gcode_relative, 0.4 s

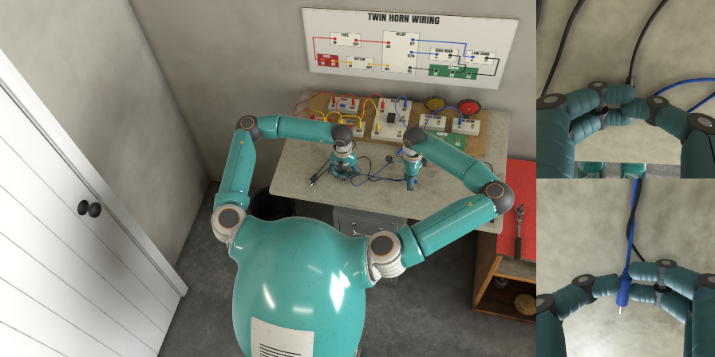R 465 -257 876, -2 -1 -100, 99 11 -2, 6, tips 0 -13 129, 12 10 130, -12 10 131. L 453 -33 868, 1 0 -100, 0 -100 0, 0, tips 0 5 126, 12 0 128, -12 0 127. Base. Camera -509 -291 2340, 50 29 -82, 29 -94 -16

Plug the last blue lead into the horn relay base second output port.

T1 G91 G1 X9.6 Y-10.9 Z42.8 A4.8 B-4.3 C-1.1 S0.0
T1 M100 (thumb) 0.0 10.9 -6.1
T1 M100 (index) 0.0 -9.6 -4.7
T1 M100 (middle) 0.0 -10.0 -5.3
